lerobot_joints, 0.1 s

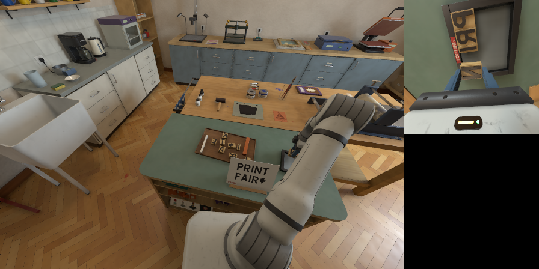R joints 38 51 84 1 45 -104, 553 -382 69, 0 1 -100, -91 41 0, 49. Torso joints 537. Base. Camera 4 154 769, 69 4 -73, 6 -100 0
{"j1.pos": 37.9, "j2.pos": 51.3, "j3.pos": 83.9, "j4.pos": 0.6, "j5.pos": 44.8, "j6.pos": -104.0, "grip.pos": 45, "t1.pos": 537.5, "forward.pos": 0.0, "left.pos": 0.0, "turn_left.pos": 0.0}

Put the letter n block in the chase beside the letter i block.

{"j1.pos": 39.2, "j2.pos": 52.0, "j3.pos": 83.0, "j4.pos": 0.0, "j5.pos": 44.6, "j6.pos": -107.7, "grip.pos": 37, "t1.pos": 537.5, "forward.pos": 0.1, "left.pos": 0.0, "turn_left.pos": 0.0}
